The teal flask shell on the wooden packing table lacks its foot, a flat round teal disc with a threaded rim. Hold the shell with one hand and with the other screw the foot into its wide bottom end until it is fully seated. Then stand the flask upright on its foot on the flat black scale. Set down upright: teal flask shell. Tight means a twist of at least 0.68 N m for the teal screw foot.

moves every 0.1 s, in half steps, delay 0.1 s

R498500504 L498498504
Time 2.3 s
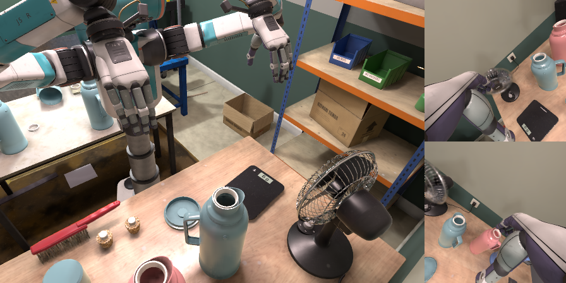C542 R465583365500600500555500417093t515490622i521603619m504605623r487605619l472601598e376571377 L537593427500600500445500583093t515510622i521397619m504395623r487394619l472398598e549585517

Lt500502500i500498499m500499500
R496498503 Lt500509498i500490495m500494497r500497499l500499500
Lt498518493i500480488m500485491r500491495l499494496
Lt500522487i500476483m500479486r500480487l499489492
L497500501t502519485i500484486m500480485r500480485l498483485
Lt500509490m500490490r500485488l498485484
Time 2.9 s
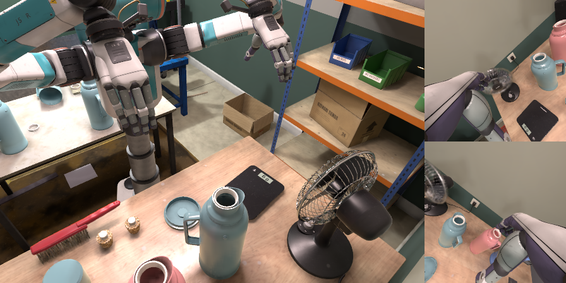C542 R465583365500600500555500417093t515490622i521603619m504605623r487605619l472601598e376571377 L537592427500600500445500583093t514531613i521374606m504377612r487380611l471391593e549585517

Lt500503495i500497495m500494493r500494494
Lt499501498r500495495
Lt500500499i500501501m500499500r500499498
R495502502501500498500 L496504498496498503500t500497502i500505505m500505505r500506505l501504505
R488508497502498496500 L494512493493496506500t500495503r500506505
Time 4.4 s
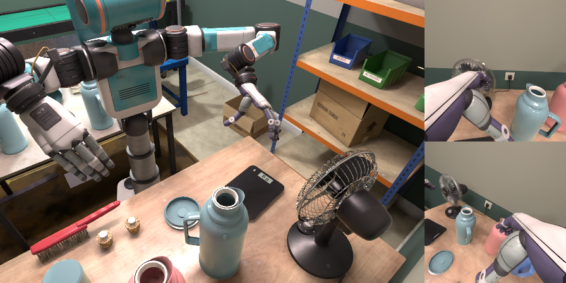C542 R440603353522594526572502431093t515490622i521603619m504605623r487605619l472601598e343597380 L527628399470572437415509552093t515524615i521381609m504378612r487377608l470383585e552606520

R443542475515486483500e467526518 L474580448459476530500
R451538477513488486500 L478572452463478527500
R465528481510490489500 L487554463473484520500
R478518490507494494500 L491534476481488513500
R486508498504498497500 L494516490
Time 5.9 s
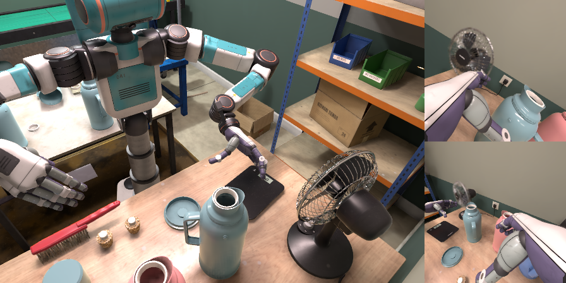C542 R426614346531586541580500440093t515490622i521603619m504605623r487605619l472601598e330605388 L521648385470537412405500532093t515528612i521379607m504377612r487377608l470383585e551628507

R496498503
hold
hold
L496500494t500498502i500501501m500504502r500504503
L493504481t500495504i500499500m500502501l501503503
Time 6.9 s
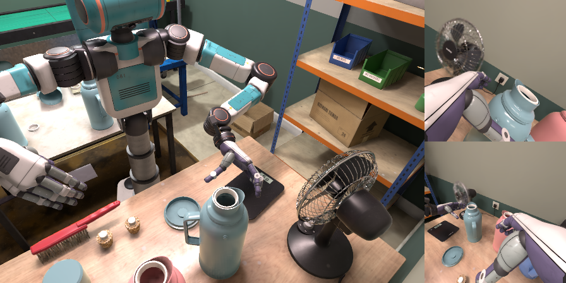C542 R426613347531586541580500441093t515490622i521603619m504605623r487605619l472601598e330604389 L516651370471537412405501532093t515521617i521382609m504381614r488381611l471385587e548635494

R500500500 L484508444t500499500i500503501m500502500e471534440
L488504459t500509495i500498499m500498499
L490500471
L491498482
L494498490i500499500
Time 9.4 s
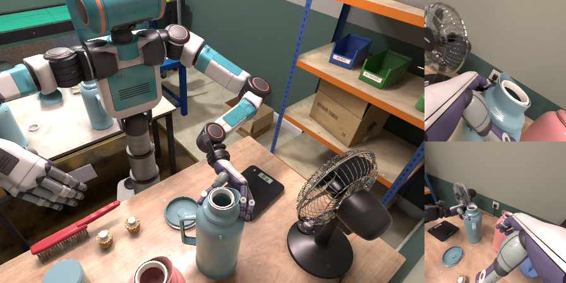C542 R426614347531586541581500441093t515490622i521603619m504605623r487605619l472601598e330605388 L512653356471538412405501532093t516517619i521408622m504398623r488389616l472397598e541641478

Li499530500m500514501r500504502
Lt500451499i499537498m500520499r500502501l500501501
Lt499450498i499538498m500521499r500512503l500502501
Lt498452497m500521499r500504501
R499498502 L498498504t498451497r500510503
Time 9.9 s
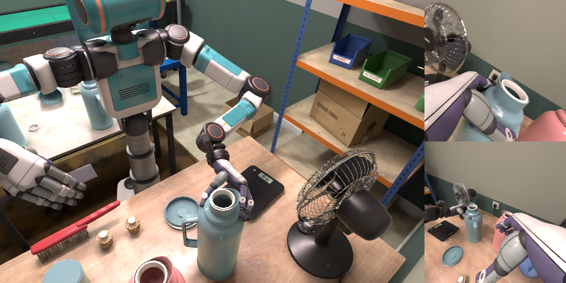C542 R426614347531586541580500441093t515490622i521603619m504605623r487605619l472601598e330605389 L512653356471538412405501532090t517511622i521409622m504402623r488396619l472400599e541641478

R502498501 L501498503r500508502l500499499
hold
hold
Lt497455498i499530499m501517500r499505501l500498499
R498500504 L498498504t496463500i499526500m501514500r499504501l500498499
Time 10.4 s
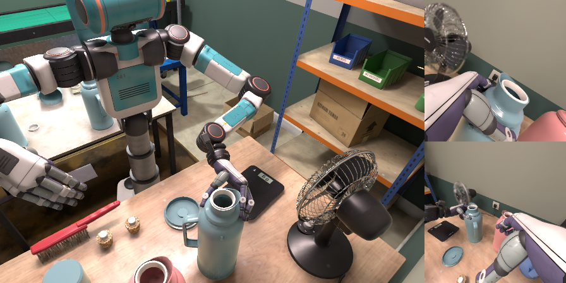C542 R426613346530586542581500441093t515490622i521603619m504605623r487605619l472601598e330605388 L513653356471538412405501532089t517511622i521410623m504403623r489398619l472399598e541641478

L496498503t495468500i500524500m501513500l500498499
Lt495473500i500523500m501512500r499504501
Lt495475501i500524500
Lt495477501m500511500r499504501
Lt495480501i500518501m500510500r499503501
Lt495483501i500516501m500508500l500499500
Lt495484501i500515501
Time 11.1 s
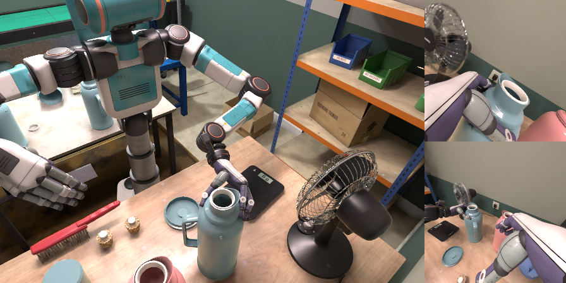C542 R426614347530586542581500441093t515490622i521603619m504605623r487605619l472601598e330605388 L512653356471538412405501532091t516512621i521410623m504403623r488397619l472397597e541641478

Lt496486501i500517501r499503501
Lt496487501l500501501
L498500504t496488501m500508501r499503501l500502501
Lr499502501
hold
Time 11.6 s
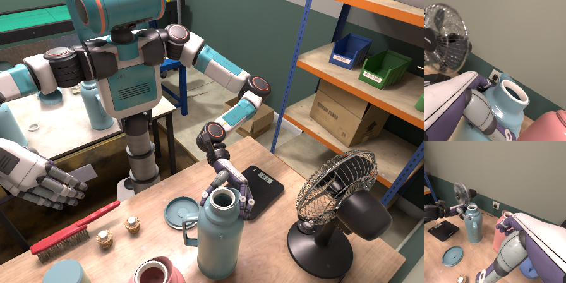C542 R426614347530586542581500441093t515490622i521603619m504605623r487605619l472601598e330605388 L513653356471537412405501532092t516512621i522410623m504402623r488397619l472398598e541641479

L497498501t496488501l500498499
Li499516501
Lr500502501
Lt497491501i499512501m500506500r500501500l500501500
Lt499497500i500504500m500502500
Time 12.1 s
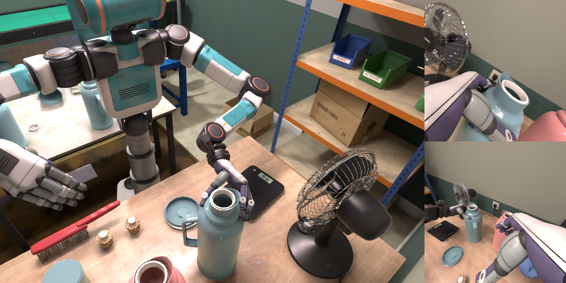C542 R426614346531586541580500441093t515490622i521603619m504605623r487605619l472601598e330605388 L512653356471538412405500532092t516513621i521409622m504402623r488396619l472396597e541641478

R501498503 Lt500501500i501500500m500499500r500499500l499500500
Li501500500l500499499
Lt500501499i500499500m500499500r500499500l500498499
Ll500498499
R499498502 L499500502t499502498i500498500m500497501r500497499l500496498
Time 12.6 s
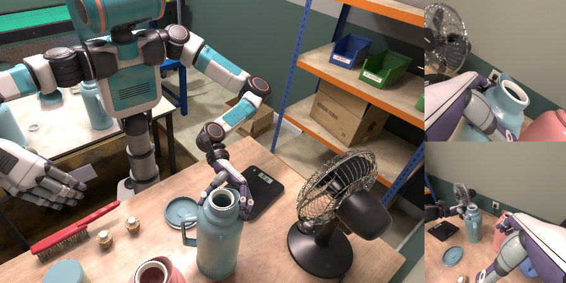C542 R426614347531586541580500441093t515490622i521603619m504605623r487605619l472601598e330605389 L512653356471538412405501532093t516515620i522407622m504400623r488395619l472396596e541641478

R501498503 L501500503t501506496i500493498m500493499r500494497l500494496
L501498503t500509494i500488496m500490496r499492496l500492493
Lt497507496i499487495m500491496r499493496l500495495
Lt498503499i499489495r499497498
Lt499500500i500493496m500498499r500501500l500501500
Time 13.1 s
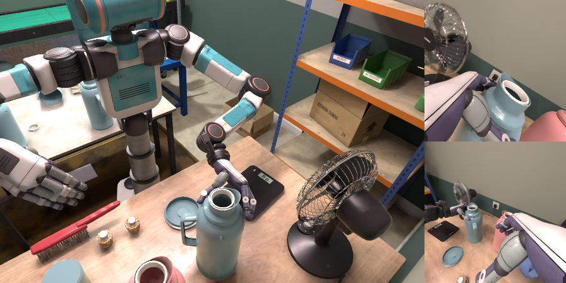C542 R426613347530586542581500441093t515490622i521603619m504605623r487605619l472601598e330605388 L513653356471538412405501532093t515522616i521394618m504389620r488386615l472388590e541641478

R496500503 L496496503t501497501i500497497l500502502
L496490503t500497501
L496482503t500497501i500500499l500502502
L496474503t501497502l500502502e501486489
L496468503t503497501l500502502e503480488
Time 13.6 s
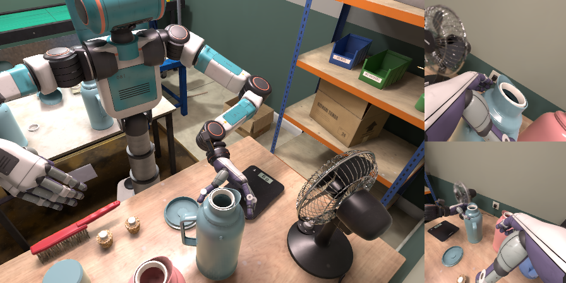C542 R426614347531586542581500441093t515490622i521603619m504605623r487605619l472601598e330605388 L512651356471538412405501532093t515520617i521389615m504388619r488388615l472390592e541641478

R498498504 L496470505t501498501e502482487
L496478505t499499500
hold
Lt499500500
hold
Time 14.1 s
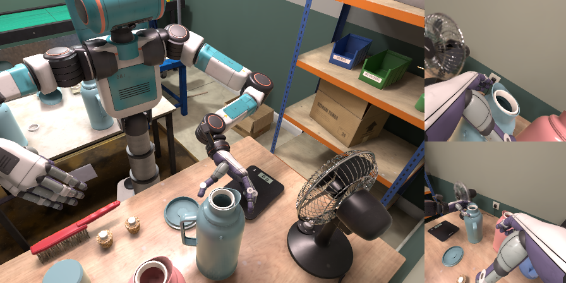C542 R426614347530586542581500441093t515490622i521603619m504605623r487605619l472601598e330605388 L512645356471538412405501532093t515517618i521389615m504388619r488388615l472392594e542637478

L497498501
hold
Ri499500500m500494501r500499500
Ri497500500m500474499r500482503l500494503 L498498504
R500498504i495500500m501447484r501452496l501474507 L499498506
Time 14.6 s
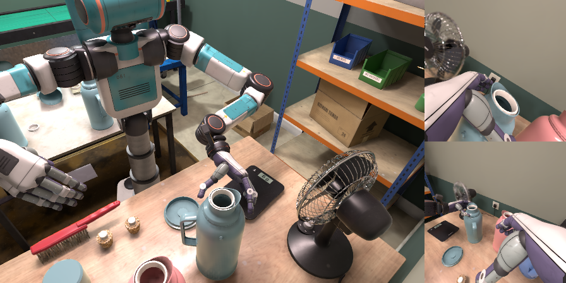C542 R426614346531586542581500441093t515490622i521603619m504602623r487604620l472601598e330605388 L512645356471538412405501532093t515517618i521389615m504388619r488388615l472392594e542637477

Rm502442468r502438475l507445495
Ri497500500m502459466r503448462l509441475
Rr503472463l508459467
Rm501495490r501491483l504484477 L498498504
R499498502r501498495l503496489
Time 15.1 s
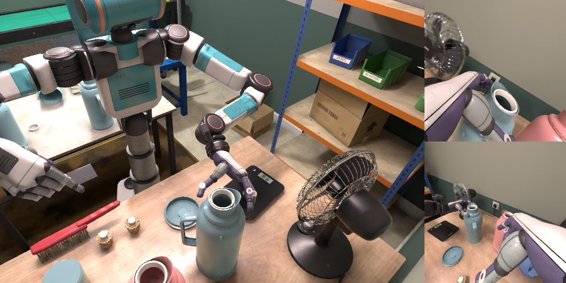C542 R426614347531586541580500441066t515490622i516603619m506538590r490535588l479537583e330605389 L511645356471537412405501532093t515517618i521389615m504388619r488388615l472392594e542637477

R504500502t500502500i500499501r500499495l502499495 Lt500499501i500502501m500502501l500507505
R512500503497498501500t500505500i500496501 Lt500495503i500506503m500506503r500504502l500509506
R526500506493492501500t500509500i500493502r500499496 L497496501t500492504i500508505m500509504r500507504l500510506
R551502509488484503500t500510500i500491503 L495496497t500489503i500510504m500511502r500510504l500509505
R574506513485480504500t500511500 L493498497i500510504m500511501r500509502l500508504
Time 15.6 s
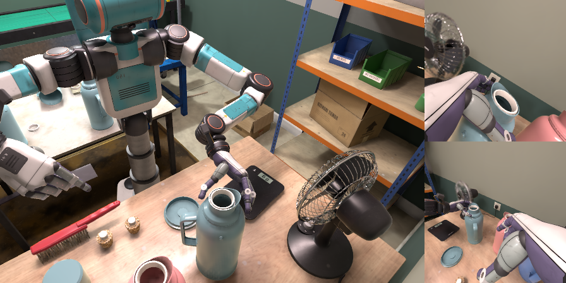C542 R430614347528587540583499444056t515497622i516598620m506537587r491532579l482532570e332604387 L512645356471538412405501532093t515511621i521395618m504395623r488392618l472401600e542637477

R592508515480474504500t500511500i500494502 L491498496t500493501i500509503m500511500r500509501l500504502
R604508518478470505500t500511500i500493501e603488447 L490498498t500496500m500511500r500509500l500504502
R610508519475470506500t500509500i500491501e612482451 L492496498t500495500i500505501m500511500r500510500l500505502
R610508519475470506500t500507500i499490501 Lt500493499i500506501m500511500r500511500
R609510518475470506500t500505500i499491501 Lt500491500i500508501m500511500r500512500l500498499
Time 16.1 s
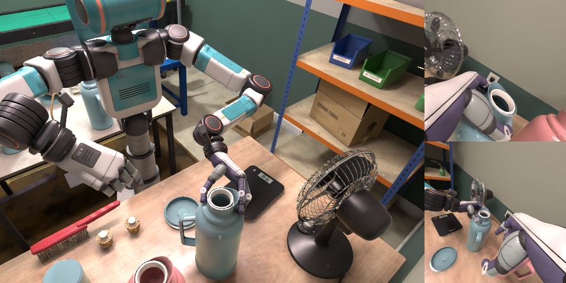C542 R458617350513595527595495469034t515512622i516586623m506537587r491532579l482532570e353602375 L510645355471538412405501531076t515501622i521407622m504413623r488407619l472410604e541637475

R605514516478470505500t500504500i500492500 Lt500501500i500510501m500504500r500499500
R597516515480474504500t500504500i500496500 Li500511500m500499500l500497499
R588520515483480503500t500505500i500495500e604494491 L496500503i500511500r500498500
R579524515486484502500t500505500e589496498 Li500511500
R574528513488486501500t500499500i500495500 Lt500490500i500503500m500504499r500502500
